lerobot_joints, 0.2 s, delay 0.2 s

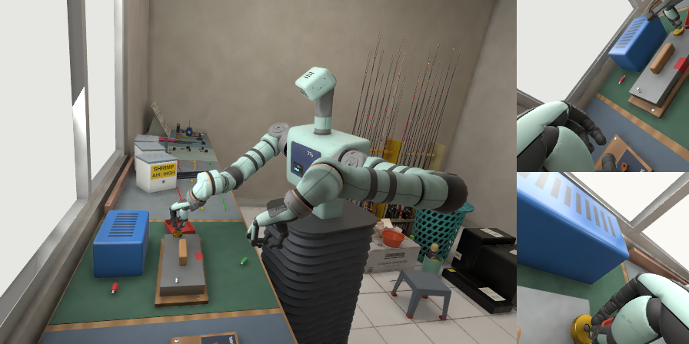R joints 67 0 -36 67 61 -151 155, 571 -9 73, 0 0 -100, 63 -78 0, 0, tips 10 34 103, 14 45 105, 6 36 60. L joints 34 98 -19 105 119 -64 14, 490 398 217, 0 0 -100, -90 43 0, 5, tips 14 -26 90, 15 -52 92, 5 -37 62. Torso joints 220. Base. Camera 819 902 569, -48 -83 -29, -88 46 12
{"right_j1.pos": 67.2, "right_j2.pos": -0.3, "right_j3.pos": -35.8, "right_j4.pos": 66.6, "right_j5.pos": 60.8, "right_j6.pos": -151.3, "right_j7.pos": 154.8, "right_grip.pos": 0, "right_thumb_x.pos": 9.6, "right_thumb_y.pos": 34.1, "right_thumb_z.pos": 103.5, "right_index_x.pos": 13.8, "right_index_y.pos": 45.0, "right_index_z.pos": 104.7, "right_middle_x.pos": 5.6, "right_middle_y.pos": 36.2, "right_middle_z.pos": 60.1, "left_j1.pos": 34.0, "left_j2.pos": 98.3, "left_j3.pos": -19.4, "left_j4.pos": 105.4, "left_j5.pos": 119.2, "left_j6.pos": -64.4, "left_j7.pos": 13.8, "left_grip.pos": 7, "left_thumb_x.pos": 14.4, "left_thumb_y.pos": -26.4, "left_thumb_z.pos": 90.4, "left_index_x.pos": 15.3, "left_index_y.pos": -52.1, "left_index_z.pos": 91.5, "left_middle_x.pos": 5.0, "left_middle_y.pos": -36.8, "left_middle_z.pos": 61.9, "t1.pos": 219.7, "forward.pos": 0.0, "left.pos": 0.0, "turn_left.pos": 0.0}

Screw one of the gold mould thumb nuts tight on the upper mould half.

{"right_j1.pos": 67.2, "right_j2.pos": -0.3, "right_j3.pos": -35.8, "right_j4.pos": 66.6, "right_j5.pos": 60.8, "right_j6.pos": -151.4, "right_j7.pos": 154.8, "right_grip.pos": 11, "right_thumb_x.pos": 12.5, "right_thumb_y.pos": 21.9, "right_thumb_z.pos": 104.7, "right_index_x.pos": 12.6, "right_index_y.pos": 56.5, "right_index_z.pos": 105.7, "right_middle_x.pos": 5.6, "right_middle_y.pos": 36.5, "right_middle_z.pos": 62.1, "left_j1.pos": 33.9, "left_j2.pos": 98.3, "left_j3.pos": -19.4, "left_j4.pos": 105.4, "left_j5.pos": 119.3, "left_j6.pos": -64.3, "left_j7.pos": 13.8, "left_grip.pos": 7, "left_thumb_x.pos": 14.5, "left_thumb_y.pos": -26.7, "left_thumb_z.pos": 90.7, "left_index_x.pos": 15.3, "left_index_y.pos": -52.5, "left_index_z.pos": 91.5, "left_middle_x.pos": 5.0, "left_middle_y.pos": -37.0, "left_middle_z.pos": 61.3, "t1.pos": 219.7, "forward.pos": 0.0, "left.pos": 0.0, "turn_left.pos": 0.0}
